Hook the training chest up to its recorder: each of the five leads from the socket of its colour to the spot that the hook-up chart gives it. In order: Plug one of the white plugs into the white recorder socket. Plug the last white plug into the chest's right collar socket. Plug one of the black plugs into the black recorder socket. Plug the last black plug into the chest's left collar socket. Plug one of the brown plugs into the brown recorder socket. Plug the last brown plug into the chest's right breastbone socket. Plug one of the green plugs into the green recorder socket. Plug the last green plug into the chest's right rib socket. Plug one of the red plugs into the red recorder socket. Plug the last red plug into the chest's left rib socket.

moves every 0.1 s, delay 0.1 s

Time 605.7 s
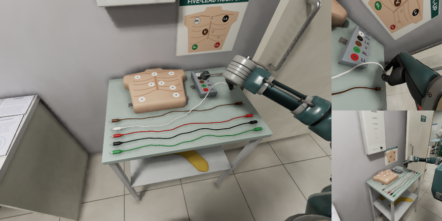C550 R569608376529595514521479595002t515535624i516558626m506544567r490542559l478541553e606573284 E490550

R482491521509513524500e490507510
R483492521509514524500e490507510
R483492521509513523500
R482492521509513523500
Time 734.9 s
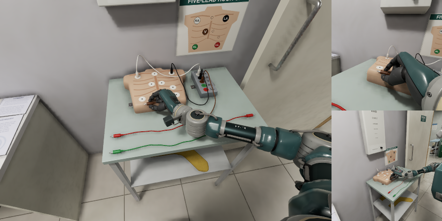C550 R485615356432565534486443581002t516534624i516557625m507544567r490542559l479541554e596588288 E490550

R497472497503500486500t500508498i501491498m500500497r500501498l500501498
R494476505504500477500t500507498i501492498e493456529
R493482511505499472500t500509498i501491497e486455532
R493486514505499471500t500508498i501492497e480460530
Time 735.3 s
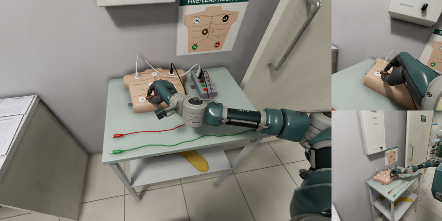C550 R484606357449577538473444578002t516534625i516557626m507544564r490542557l478542552e595577295 E490550

R493489515505499471500t501507498i501494497m500500501e476467527
R493491516505500472500t501508498i501493498e471468526
R492493516506500472500t501507498i501494498e470469524
R492494517506500472500t500506499i501494499r500500501l500499501
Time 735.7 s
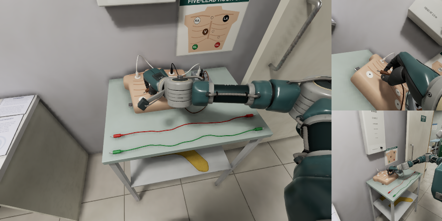C550 R483603364483589543451455574002t517534625i516558626m507544565r490542557l478542552e586562307 E490550

R492496517505500471500i501494498m500500501
R492497518505500471500t500507498i501493498
R492498518506499472500t500508497i501492497
R493500518506499472500t501509497i502491497e461480512
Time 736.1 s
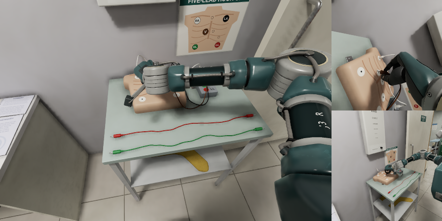C550 R482601372520584550435473571002t517534625i516557626m507544565r490542558l478541553e571551315 E490550

R495502518505500472500t501510497i502490496m500500498r500500499l501501499
R495503518505500474500t501509498i502491497
R498508519504500480500t501508498i501492498r500501498
R501513519503500486500t500507498i500494498m499500500r499500500
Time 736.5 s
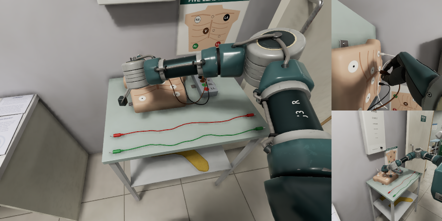C550 R481600381549567555429495570002t517534625i517557625m507544564r490542557l479542552e554544320 E490550

R503514514t500505498i500494498m500500502r500500501l500499501
R503512507r500499502l500499502
R502507502m500500503
R500503500t500506499
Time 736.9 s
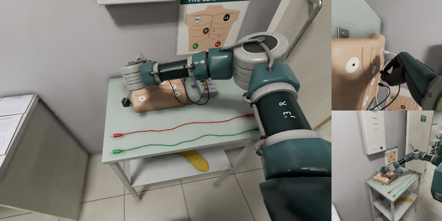C550 R483606386555562556428500570002t517533624i516557626m507544565r490542558l478541553e549546321 E490550

R499501499
hold
hold
hold
hold
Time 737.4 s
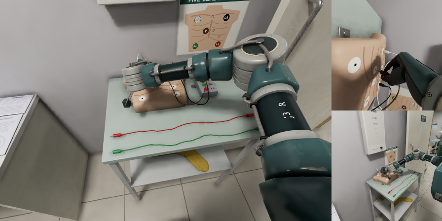C550 R483606386555562556428500570002t517533625i516557626m506544567r490542559l478541554e549547321 E490550

R499501500500500497500t500509497i501491497m500500499
R498503501500500495500t501510497m500500498r500501499l500500499
R497504501500500496500i502490497m500500497r500501498l500501498
R499504500
R500504499m500501498r500501498
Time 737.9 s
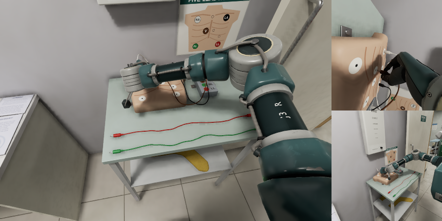C550 R483607387558559556428503570002t517534625i516557626m506544565r490542558l478541553e547547321 E490550

R500504499e499499500
R499503499
hold
hold
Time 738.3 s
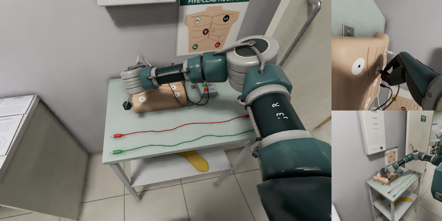C550 R483610387558559556428503570002t517534625i516557626m506545564r490543556l478542552e546548321 E490550

hold
Rt501512497i501488496m500500499l500500499
Rt501514496i502486495
Rt501512497i502488496
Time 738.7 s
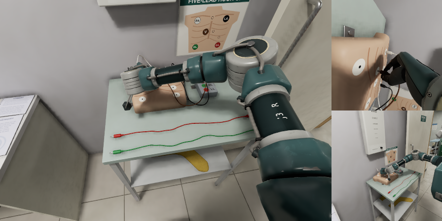C550 R483610387558559556428503570002t517534625i516557626m507545563r490543556l478542551e546548321 E490550

Rt501510497i501490497
Rt501511497i501489496
Rt501510497i501490496
R500501499t501511496i502488495
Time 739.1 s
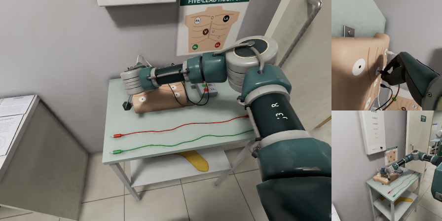C550 R483610387558559556428503570002t517534625i516557626m507545563r490543556l478542551e546548321 E490550

R500502498t502516495i503484494
R500504497t502519494i503482493
R500506497500502500500t503522492i504479491
R500508497500504500500t503525490i505475488
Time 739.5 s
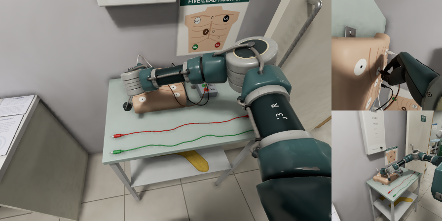C550 R483611387558559556429503570001t517535625i516557626m507545563r490543556l478542551e546549321 E490550

R500509498500507500500t503527488i506472486
R499509499499511500500t504530486i507469483
R499510500499514499500t505533484i508466481
R499511500499515499500t505532484
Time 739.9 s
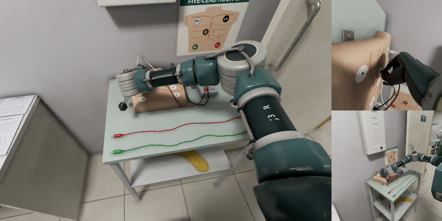C550 R483612387564559549438502578000t516536624i516557626m507545563r490543556l478542551e542551322 E490550

R500510500499516500500i507467481
R499508499499515500500
R499507498499513500500
R500507498499511500500
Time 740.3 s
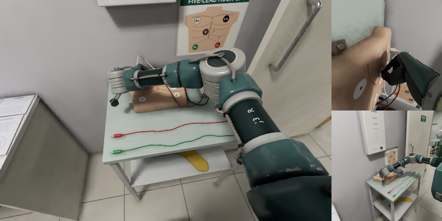C550 R483613388573559535456502590000t515536624i516557625m507545563r490543556l478542551e533555322 E490550

R500507498498508500500
hold
R500507496499502499500
Rt508533484i507467482
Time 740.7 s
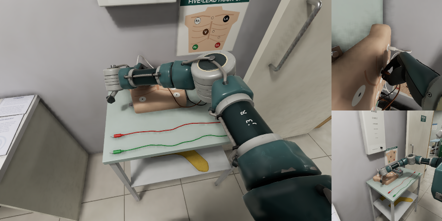C550 R483614388576559528464503593000t515536624i516557625m507545563r490543556l478542551e528556321 E490550

hold
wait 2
R500501498
R499496499e498496500
R499496499499500500500e498495500
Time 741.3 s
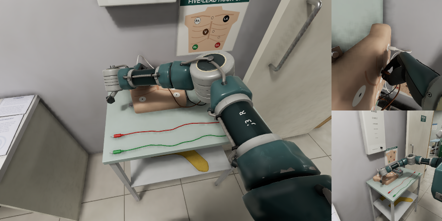C550 R483613388576559527465503593000t515536624i516557625m507545563r490543556l478542551e527556321 E490550

R499497498t505525489i505474487
R499498498t501509497i501491497
R499499498t499500500i500501500
Rt499499500i500501500
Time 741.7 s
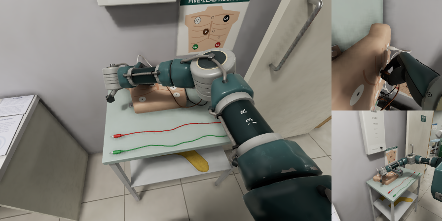C550 R483613387576559527464504593001t517536624i516557625m507545563r490543556l478542551e527555320 E490550

Rt500499500i500501500
Rt500498499i500501499
Rt499495499i499504499m500500502r500499501l500499501
Rt499496500m500501504r500500503
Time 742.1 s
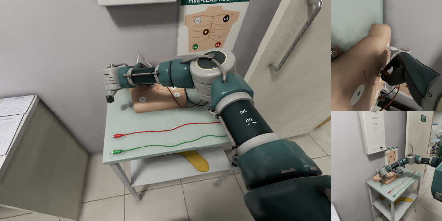C550 R483613387576559527464504593005t516533624i516560626m507545563r490543556l478542551e527555320 E490550

Rm500499505r500499504l501498505
R499499499m500498507r500497505l501499504
R497494498t500501500i500499500m500499505r500498506l501498504
R493487497l501500505
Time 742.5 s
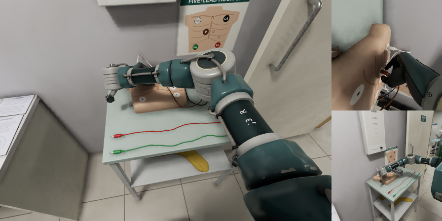C550 R483613387576559527465504593010t515529624i515564625m507544568r490542560l478540555e527555320 E490550

R489475494m500500502r500500504
R489466490m500500502
R504462481l500500501
R523464473500501501500m499500502e533474502
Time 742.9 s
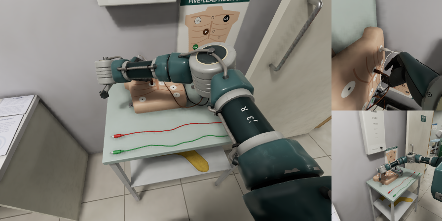C550 R480604385576559527465504593008t515530624i515563625m507544572r490540566l479539559e526550320 E490550

R544477471500503502500e548478501
R555491471500504501500
R560502473500504501500m500500501
R559504473500504501500
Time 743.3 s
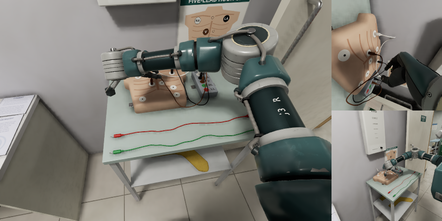C550 R495594374576561525467502594008t515530624i515563625m506544574r490540566l479539560e544542321 E490550

R559505473500504501500e558499487
R559506473500504501500e556499483
R559507473499504501500e555501479
R559508474499504501500e556504474
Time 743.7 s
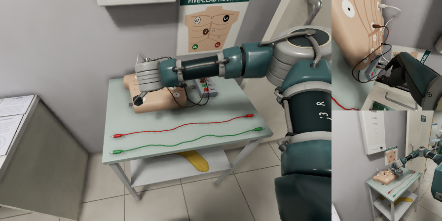C550 R519596363575562522471501596008t515530624i515563625m506544574r490540566l479539560e568541315 E490550

R558508474500503502500e554505469
R558509474500503501500
R558509474500504501500
R557511474500504501500
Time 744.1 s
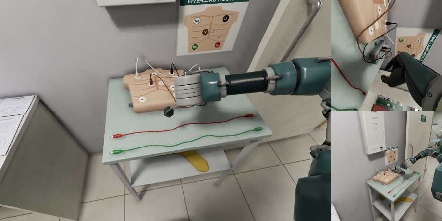C550 R544600352574564519475501597008t515530624i515563625m506544574r490540566l479539560e591544303 E490550

R557511474500503501500
R557513474500503501500
R556516475500503502500
R552521476500503501500
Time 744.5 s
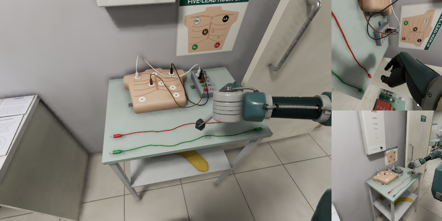C550 R568605341574566515480500598008t515530624i515563625m506544574r490540566l479539560e611549280 E490550

R543522480
R532521485500501500500
R521516490
R512511493
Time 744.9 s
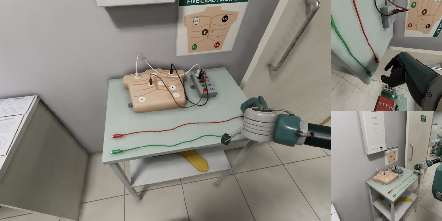C549 R587614333573567513483500598008t515530624i515563625m506544574r490540566l479539560e620554259 E490550

R505506496
R502502498
hold
hold
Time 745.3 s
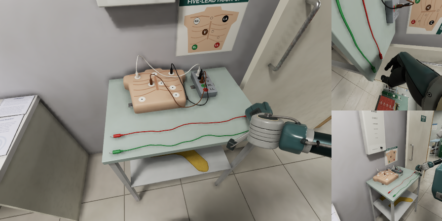C550 R591617331573567513483500599008t515530624i515563625m506544574r490540566l479539560e621555255 E490550

hold
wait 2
R499506499
R498512500
R498515500
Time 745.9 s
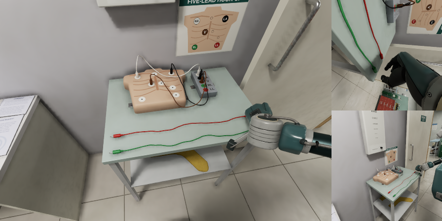C549 R591619331573567512483500599008t515530624i515563625m506544574r490540566l479539560e621555255 E490550

R498515500
R498515499
R498514499
R499511499
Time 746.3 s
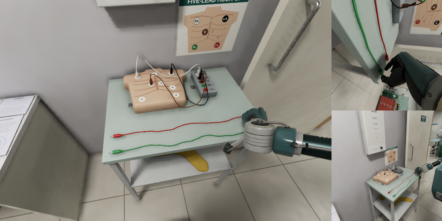C550 R590626332573567513483500599008t515530624i515563625m506544574r490540566l479539560e620555260 E490550

R499507499t499502500i500499500
R499504499t499504500i500496500
hold
R500503499500500501500t501504500
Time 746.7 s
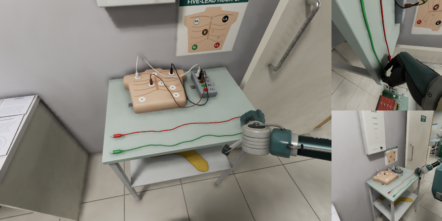C549 R590628332574566513483500599006t514532624i515562625m506544574r490540566l479539560e620556262 E490550

Rt501504500i501495500
Rt501504500i501495500
Rt501505500i501494500
Rt501503499i501496499
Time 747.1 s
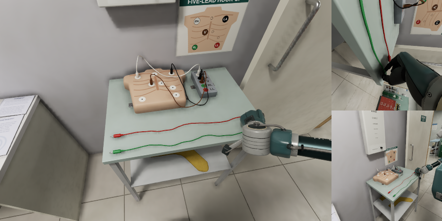C549 R590628333573567514483499598002t514535625i515560626m506544574r490540566l479539560e620555261 E490550

Rt501507498i501492497m500500498r500500498l500500498
Rt502511496i502488495m500500497r500500497
Rl501500497
R500503497t501511496i502486495m500500497r500500497
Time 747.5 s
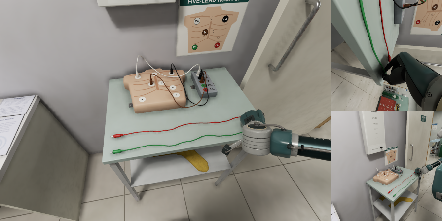C549 R590628333573567514483499598000t514537624i515560626m506544572r490540564l478539558e620555261 E490550

R499500498m500500497r500500497l501501497
R498496499t501510497i502486496m500500497
R496487503m500500497r500500497l500500498
R493478507500501501500t501509498i502489497m500500497r500500497l500500498
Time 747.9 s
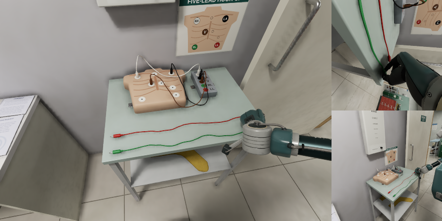C550 R590627332573567513483500599000t514536624i516559626m506544569r490540561l479540555e620555261 E490550

R488473513502503505500t501507498i501493498m500500497l500500498
R485472518504506511500t501506498i501495498m500500497r499501499l500501499
R484474521507510517500m500500499r499502500
R483478522508512521500
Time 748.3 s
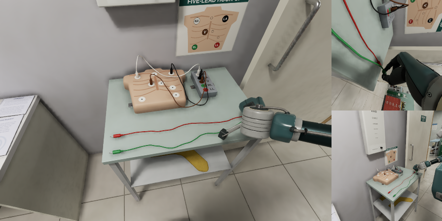C550 R585616339566574511490494599001t514535624i516559626m506544565r490541558l479540553e619554263 E490550

R483483523509513523500m500500501l500500501
R482487523509513524500
R482489523510513524500
R482490523510513523500
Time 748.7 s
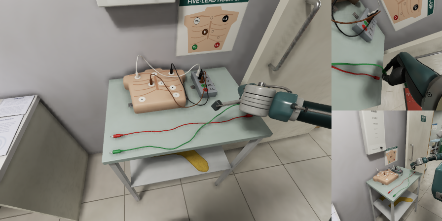C550 R577611349540591512513482597001t514535624i516559625m506544566r490542559l478541554e618553267 E490550

R482492523509513523500
R482492523509512524500
R482493523509513524500
R482493523509513524500
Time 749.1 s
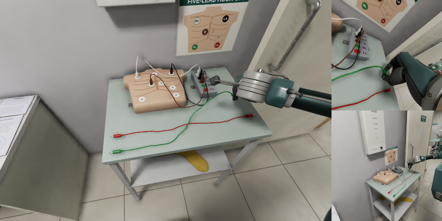C550 R568608359510597520538477590001t514535624i516559625m506544566r490542559l478541554e616552272 E490550

R481493523509513524500
R481493522510513523500
R482494522509513523500
R481496522509513524500e493499514
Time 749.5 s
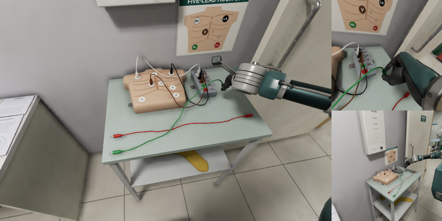C550 R560605370482592534561483578001t514535624i516559625m506544566r490542559l478541554e613553277 E490550

R480499524509513524500
R478502525509512522500
R479510524506509516500
R481515521504505509500
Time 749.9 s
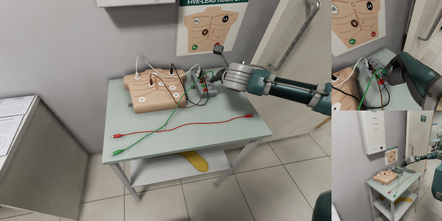C550 R550605381461578550577497564001t514535624i516559625m506544566r490542559l478541554e609554284 E490550

R487516514502502504500
R493513507
R497507502
R498502500
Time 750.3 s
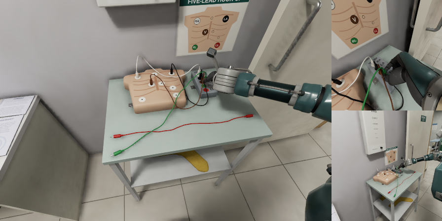C550 R546611387459574552579500562001t514535624i516559625m506544566r490542559l478541554e604558290 E490550

hold
hold
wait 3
R501501499496500501500e499494502
R502502500492500503500
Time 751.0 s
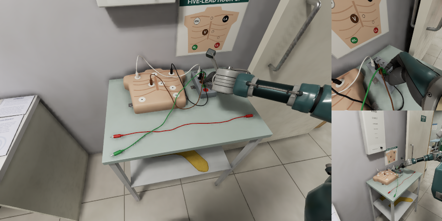C550 R546612387459575552579501562001t514535624i516559625m506544566r490542559l478541554e604558291 E490550

R502502500
R500503499497500501500
R500504499
R499504499
